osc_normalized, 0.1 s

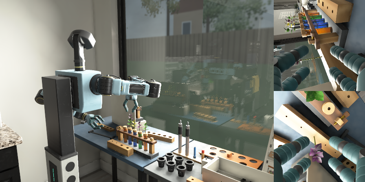R 418 -45 255, -5 11 -99, -70 71 11, 27, tips 19 -22 131, 19 22 131, -19 22 131, -19 -22 131. L 289 150 130, 30 -92 -25, 1 26 -97, 30, tips 19 23 131, 19 -23 131, -19 -23 131, -19 23 131. Base. Camera -636 -1184 673, 69 70 -18, 71 -71 -2

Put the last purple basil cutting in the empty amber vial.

[0.030, 0.034, 0.002, -0.019, 0.003, -0.122, 0.51, 0.000, 0.000, 0.000, 0.000, 0.000, 0.000, 0.000, 0.000, 0.000, 0.000, 0.000, 0.000, 0.000, 0.000, 0.000, 0.000, 0.000, 0.000, 0.46, 0.000, 0.000, 0.000, 0.000, 0.000, 0.000, 0.000, 0.000, 0.000, 0.000, 0.000, 0.000, 0.000, 0.000, 0.000]
